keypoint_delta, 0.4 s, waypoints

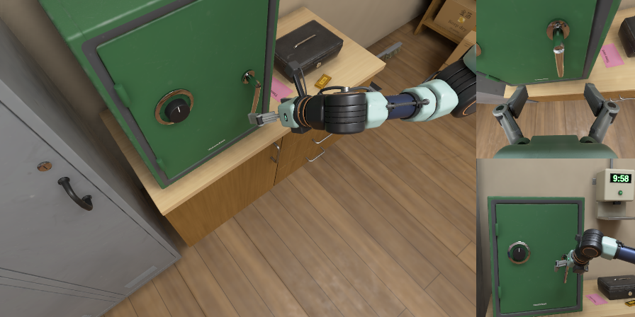R 53 581 463, -56 63 54, 79 20 58, 96. Camera 1444, -3 87 49, 100 3 0

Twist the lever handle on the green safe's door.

R500512501500501499501503497
